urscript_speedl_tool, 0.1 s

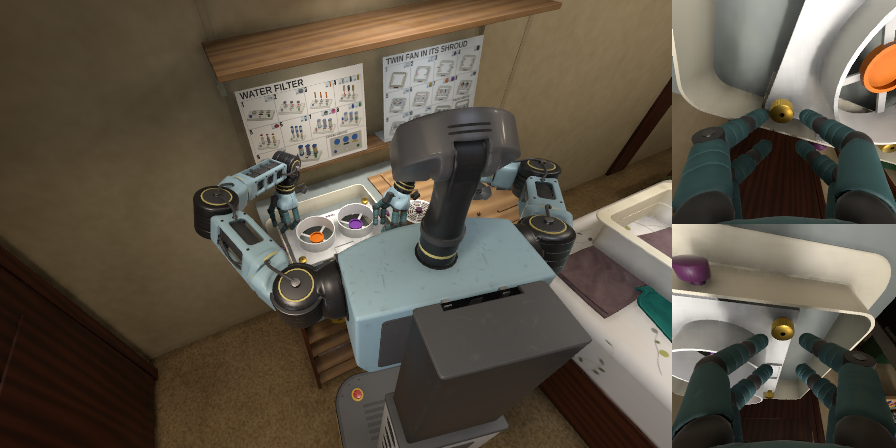R 111 736 699, -38 89 -23, 52 0 -85, 30, tips 18 -23 131, 19 23 130, -19 20 130, -19 -20 130. L -219 746 730, -19 97 -18, 70 0 -72, 31, tips 19 23 130, 19 -24 131, -19 -21 130, -19 20 130. Base. Camera 828, -4 72 70, 100 6 0

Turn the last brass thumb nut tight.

speedl(in_tool([0.004, 0.029, 0.029, -0.59, 0.70, -1.95]), a=5) # right
rq_move(187) # right
set_thumb([0.000, 0.000, 0.000]) # right
set_index([0.000, 0.000, 0.000]) # right
set_middle([0.000, 0.000, 0.000]) # right
set_ring([0.000, 0.000, 0.000]) # right
speedl(in_tool([-0.003, 0.025, -0.024, -0.52, -0.39, -1.64]), a=5) # left
rq_move(187) # left
set_thumb([0.000, 0.000, 0.000]) # left
set_index([0.000, -0.001, -0.009]) # left
set_middle([0.000, -0.010, 0.005]) # left
set_ring([0.000, 0.000, 0.000]) # left
set_base([0.000, 0.000, 0.00])
